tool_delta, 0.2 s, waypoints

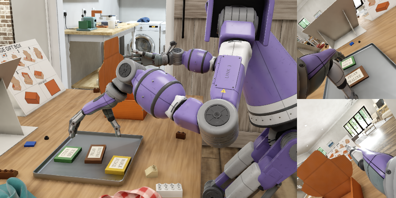R -49 296 1575, -54 20 -82, -84 -6 54, 29, tips 56 104 74, 27 143 96, 4 153 102, -18 145 97. L -155 394 950, -3 100 0, 100 3 0, 96, tips 15 20 119, 21 -114 120, 4 -114 121, -13 -114 117. Base. Camera 1248, 0 29 96, 100 -1 0

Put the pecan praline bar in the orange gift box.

R500500500500500500499t500500500i500500500m500500500r500500500 L501499505t500488505i500513505m500513504r500512504
